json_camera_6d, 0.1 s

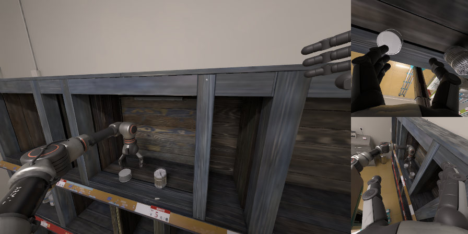R 228 -74 172, -74 15 65, 53 -46 71, 126, tips 0 -75 145, 23 74 147, 0 74 147, -23 74 147. L -266 295 724, 1 97 22, 100 1 -7, 88, tips 0 54 145, 23 -52 147, 0 -52 147, -23 -53 147. Base. Head 23 13. Camera 561, 0 -97 -23
{"right": {"position": [0.228, -0.074, 0.172], "rotation": [-0.409, -0.873, -0.266, 0.530, -0.464, 0.710], "gripper": 0.126, "thumb": [0.000, -0.075, 0.145], "index": [0.023, 0.074, 0.147], "middle": [0.000, 0.074, 0.147], "ring": [-0.023, 0.074, 0.147]}, "left": {"position": [-0.266, 0.295, 0.724], "rotation": [0.068, -0.224, 0.972, 0.998, 0.010, -0.068], "gripper": 0.088, "thumb": [0.000, 0.054, 0.145], "index": [0.023, -0.052, 0.147], "middle": [0.000, -0.052, 0.147], "ring": [-0.023, -0.053, 0.147]}, "base": [0.000, 0.000, 0.000], "head": [0.394, 0.230]}

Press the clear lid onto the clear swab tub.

{"right": {"position": [0.227, -0.074, 0.171], "rotation": [-0.410, -0.873, -0.266, 0.530, -0.465, 0.710], "gripper": 0.126, "thumb": [0.000, -0.075, 0.145], "index": [0.023, 0.074, 0.147], "middle": [0.000, 0.074, 0.147], "ring": [-0.023, 0.074, 0.147]}, "left": {"position": [-0.306, 0.314, 0.737], "rotation": [0.081, -0.232, 0.969, 0.997, 0.015, -0.080], "gripper": 0.089, "thumb": [0.000, 0.054, 0.145], "index": [0.023, -0.052, 0.147], "middle": [0.000, -0.052, 0.147], "ring": [-0.023, -0.052, 0.147]}, "base": [0.000, 0.000, 0.000], "head": [0.394, 0.230]}
